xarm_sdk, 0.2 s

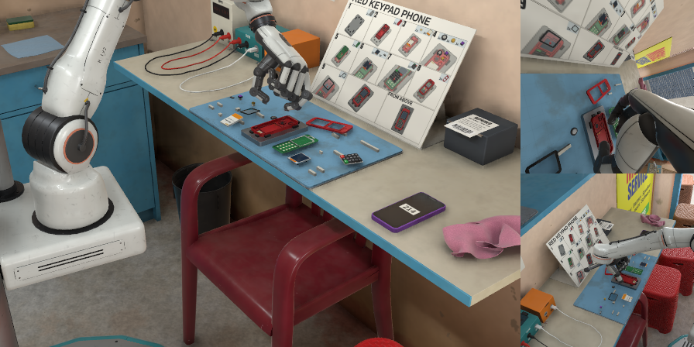R 600 114 61, -40 -16 -90, 59 -80 -12, 24, tips 24 35 155, 24 98 157, 8 62 106, -14 57 94, -30 55 85. Base. Camera -131 -1332 791, 37 79 -49, 90 -44 -2
arm.set_servo_cartesian([600.4, 114.1, 61.3, -172.5, 24.6, 39.6])
arm.set_gripper_position(148)
arm.move_thumb(23.8, 35.3, 154.8)
arm.move_index(24.3, 98.5, 156.6)
arm.move_middle(8.3, 62.1, 105.8)
arm.move_ring(-14.3, 57.4, 93.7)
arm.move_little(-30.3, 54.9, 84.5)
base.move(0.0, 0.0, 0.0)

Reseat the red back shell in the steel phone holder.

arm.set_servo_cartesian([600.5, 112.5, 61.5, -168.3, 22.7, 49.5])
arm.set_gripper_position(179)
arm.move_thumb(23.3, 32.2, 154.8)
arm.move_index(22.6, 101.8, 156.7)
arm.move_middle(8.3, 62.1, 105.9)
arm.move_ring(-14.4, 57.4, 93.9)
arm.move_little(-30.0, 55.0, 84.6)
base.move(-0.1, -0.2, 0.0)
